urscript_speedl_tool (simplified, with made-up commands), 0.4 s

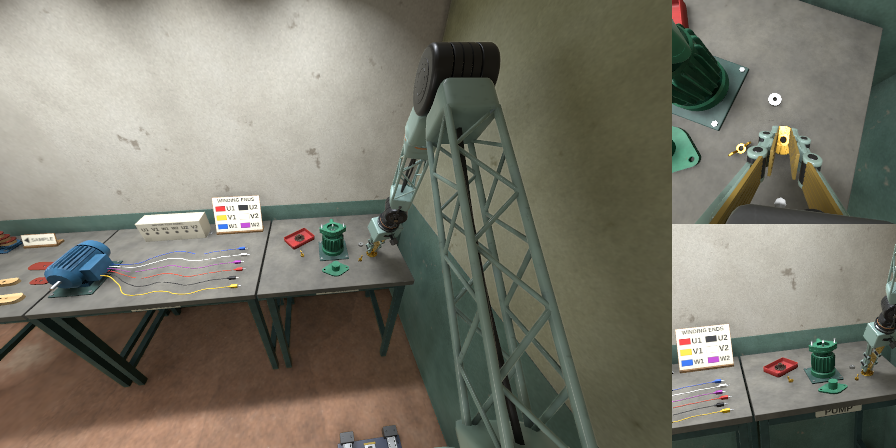R 185 761 851, -13 91 38, 95 0 32, 19. Camera 803, 0 58 81, 100 0 0

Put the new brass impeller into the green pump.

speedl(in_tool([0.051, -0.006, -0.108, -0.01, 0.00, 0.02]), a=5)
rq_move(255)
